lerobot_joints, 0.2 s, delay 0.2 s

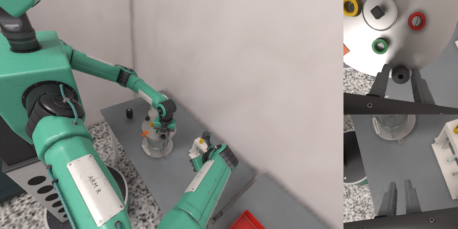R joints 55 83 -66 104 -67 69 -73, 489 -436 274, 4 50 -86, 100 -8 0, 13. L joints 63 -8 -82 79 -119 95 134, 481 -195 193, 0 -1 -100, 77 -64 0, 36. Torso joints 735. Base. Camera 132 -666 895, 47 57 -67, 83 -54 12
{"right_j1.pos": 54.6, "right_j2.pos": 83.1, "right_j3.pos": -66.1, "right_j4.pos": 103.7, "right_j5.pos": -67.4, "right_j6.pos": 69.0, "right_j7.pos": -73.4, "right_grip.pos": 12, "left_j1.pos": 62.5, "left_j2.pos": -8.1, "left_j3.pos": -81.9, "left_j4.pos": 79.1, "left_j5.pos": -119.0, "left_j6.pos": 95.2, "left_j7.pos": 133.9, "left_grip.pos": 32, "t1.pos": 734.9, "forward.pos": 0.0, "left.pos": 0.0, "turn_left.pos": 0.0}

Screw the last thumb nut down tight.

{"right_j1.pos": 54.6, "right_j2.pos": 83.1, "right_j3.pos": -66.1, "right_j4.pos": 103.6, "right_j5.pos": -67.4, "right_j6.pos": 69.0, "right_j7.pos": -73.4, "right_grip.pos": 12, "left_j1.pos": 60.6, "left_j2.pos": -8.6, "left_j3.pos": -79.5, "left_j4.pos": 78.9, "left_j5.pos": -121.7, "left_j6.pos": 97.4, "left_j7.pos": 154.3, "left_grip.pos": 18, "t1.pos": 734.9, "forward.pos": 0.0, "left.pos": 0.0, "turn_left.pos": 0.0}
